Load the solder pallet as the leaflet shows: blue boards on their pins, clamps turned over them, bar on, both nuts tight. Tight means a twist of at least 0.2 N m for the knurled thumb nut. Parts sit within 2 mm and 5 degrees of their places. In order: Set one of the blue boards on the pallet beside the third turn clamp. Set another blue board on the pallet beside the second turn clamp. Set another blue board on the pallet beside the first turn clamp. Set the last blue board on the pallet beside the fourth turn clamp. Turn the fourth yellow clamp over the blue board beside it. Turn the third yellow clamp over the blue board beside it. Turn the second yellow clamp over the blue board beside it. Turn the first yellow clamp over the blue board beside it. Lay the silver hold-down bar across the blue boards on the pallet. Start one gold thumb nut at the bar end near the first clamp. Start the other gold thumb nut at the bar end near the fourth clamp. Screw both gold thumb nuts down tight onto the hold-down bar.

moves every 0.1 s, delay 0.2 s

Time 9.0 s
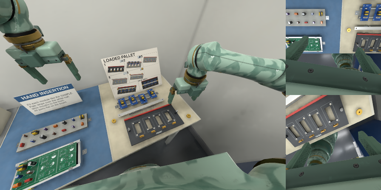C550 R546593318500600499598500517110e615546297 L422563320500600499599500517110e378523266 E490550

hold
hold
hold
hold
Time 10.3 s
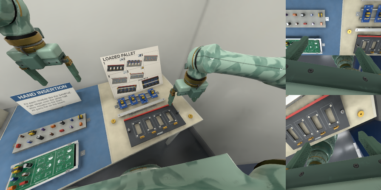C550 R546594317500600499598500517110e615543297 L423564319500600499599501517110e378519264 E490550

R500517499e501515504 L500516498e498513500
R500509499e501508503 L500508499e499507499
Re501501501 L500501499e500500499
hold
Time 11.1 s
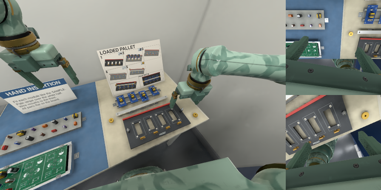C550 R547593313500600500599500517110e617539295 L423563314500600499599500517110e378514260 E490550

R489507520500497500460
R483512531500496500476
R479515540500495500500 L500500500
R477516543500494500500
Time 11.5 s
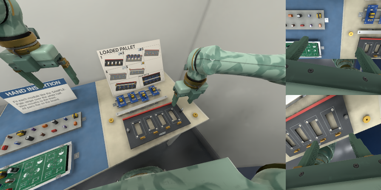C550 R544595317500600499598500519064e614540297 L423563314500600499599500517110e378514260 E490550

R477516544501494500500
R477516544501494501500
R477516545501494501500
R477517545501494500500
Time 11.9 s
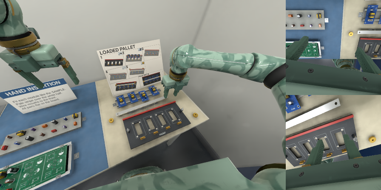C550 R536601332501600498597500526046e602544307 L424563314500600499599500517110e378514259 E490550

R477517544502495500500
R478517542502495501500
R480518538501495501500
R486518527501496500500
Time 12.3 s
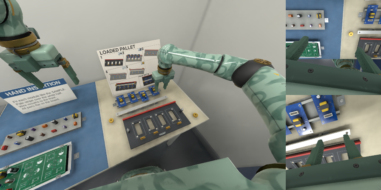C550 R525609353501600498594500535046e586550314 L424563314500600499599500517110e378514259 E490550

R492516515502498500500
R497509507
R500503502
hold
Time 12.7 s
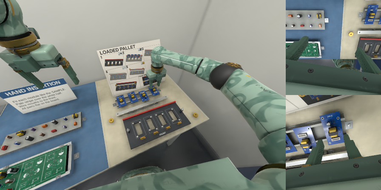C550 R519616365500600498592500540046e572555316 L424563314500600499599500517110e378514259 E490550

hold
R500509500
R500518501
R499520501500501500500
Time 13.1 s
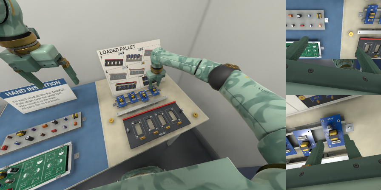C550 R519617366500600500592500540046e572555317 L424563314500600499599500517110e378514259 E490550

R499516501
R500509500
hold
hold
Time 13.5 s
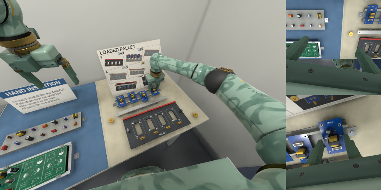C550 R519625366500600499592500539046e569559316 L423563314500600499599500517110e378514259 E490550

hold
hold
R500500499500500500460
R500500499500500500460
R500500500500500500469
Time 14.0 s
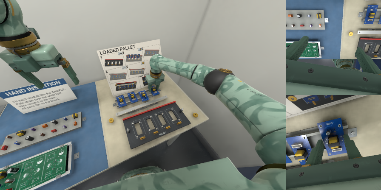C550 R519626367500600500592500539046e569560316 L423563314500600499599500517110e378514259 E490550

hold
R500497499
R500486498
R501475495
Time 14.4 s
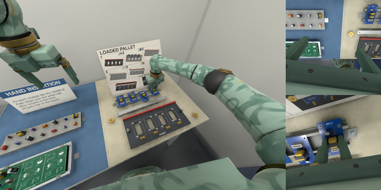C550 R519626367500600500592500539023e569560316 L423563314500600499599500517110e378514259 E490550

R503471481
R505474464500501500500
R508484452
R508494447
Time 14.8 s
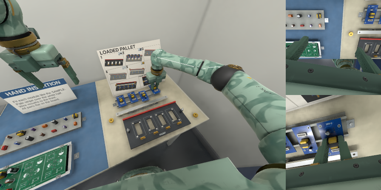C550 R519618363500600500592500539023e574556316 L424563314500600499599500517110e378514259 E490550

R508500445
R508500445499501500500
R508500444
R508501444499501500500
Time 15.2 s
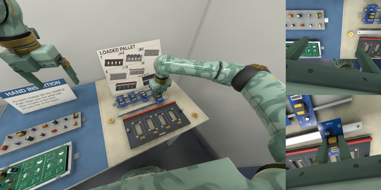C550 R523614339500600501592500538023e589553312 L423563314500600499599500517110e378514259 E490550

R508507448
R507513454499501500500
R504519470
R502520487
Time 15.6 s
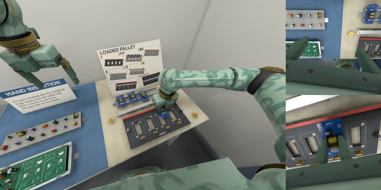C550 R526615320500600501593500537023e597553308 L423563314500600499599500517110e378514259 E490550

R500513496
hold
hold
hold
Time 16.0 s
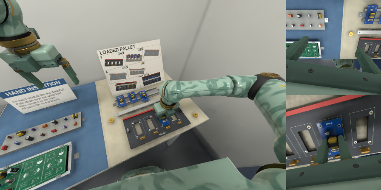C550 R527622311500600500593500537023e599557306 L423563314500600499599500517110e378514259 E490550

R500500500
hold
R501502500
R502503499
R502505499
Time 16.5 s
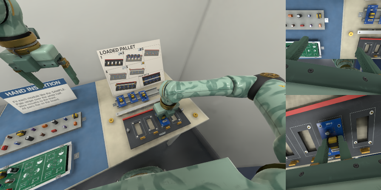C550 R527622311500600500593500537023e599557306 L423563314500600499599500517110e378514259 E490550

R501505499
R500505499
R500504499
R500503500
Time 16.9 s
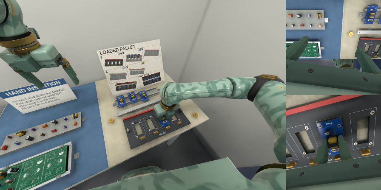C550 R527625311500600500593500537023e599558306 L423563314500600499599500517110e378514259 E490550

R500502500
R500502500
R500503499
hold
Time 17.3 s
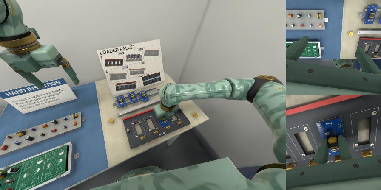C550 R527626311500600500593500537023e599559305 L423563314500600499599500517110e378514259 E490550

hold
R500501500500500500523
hold
hold
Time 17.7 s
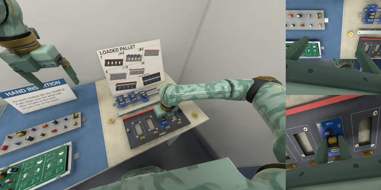C550 R527627311500600500593500537023e599560305 L423563314500600499599500517110e378514259 E490550

hold
R500496500
R499484501
R496474506
R487474520500501500500
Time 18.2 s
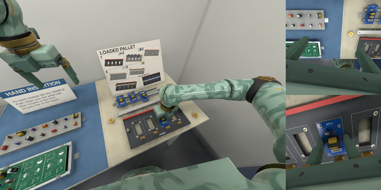C550 R527627311500600500593500537046e599560305 L423563314500600499599500517110e378514259 E490550

R478480535e476492515
R473489544
R471496547500501500500
R471499547500502500500
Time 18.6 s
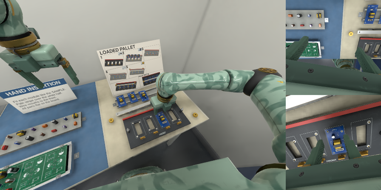C550 R522617320500600500593500536046e594554310 L423563314500600499599500517110e378514260 E490550

R471500547
R471500546501501500500
R473502543
R480506532
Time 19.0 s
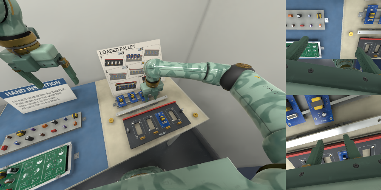C550 R510616340500600499594500534046e578554316 L424563314500600499599501517110e378514259 E490550

R488509520
R495506509
hold
R501500500501501500500
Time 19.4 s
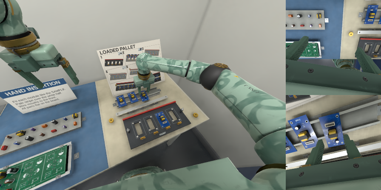C550 R501618354500600499594500534046e563556317 L424563314500600499599500517110e378514259 E490550

hold
hold
R501508499
R501515499
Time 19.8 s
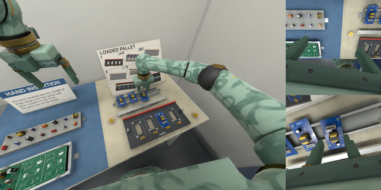C550 R501618354500600500594500533046e563556317 L424563314500600499599500517110e378514259 E490550

R500517499
R500513500
R500508499
hold
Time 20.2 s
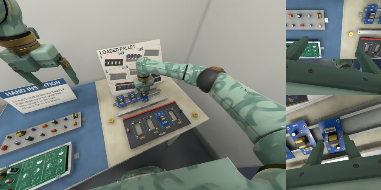C550 R501623354500600500595500533046e562559317 L424563314500600499599500517110e378514259 E490550

hold
hold
hold
R500499500500500500460
R500499500500500500460
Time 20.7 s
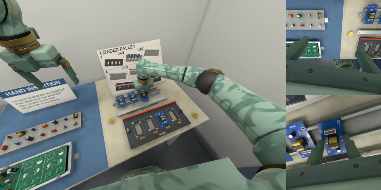C550 R501626354500600500594500533046e562560316 L424563314500600499599500517110e378514259 E490550

R500499499500500500460
hold
R500497499
R500487499
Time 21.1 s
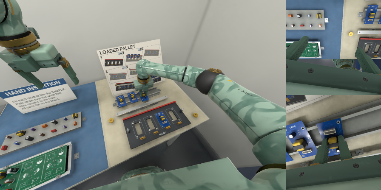C550 R501626354500600500594500533023e562560316 L424563314500600499599500517110e378514259 E490550

R501476496
R503472483
R506474468500499500500
R509484456
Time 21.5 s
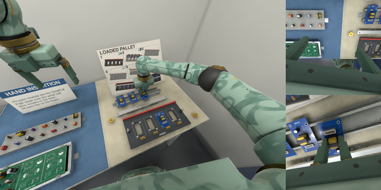C550 R501620353500600500594500533023e563557317 L424563314500600499599500517110e378514259 E490550

R510493451
R510499448499499500500
R510500447
R510500447e515501496
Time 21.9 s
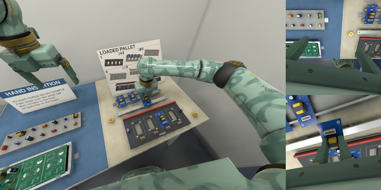C550 R504613335500600501594500534023e574553317 L423563314500600499599500517110e378514259 E490550

R510502448499499500500
R509511453
R507520461
R505523477
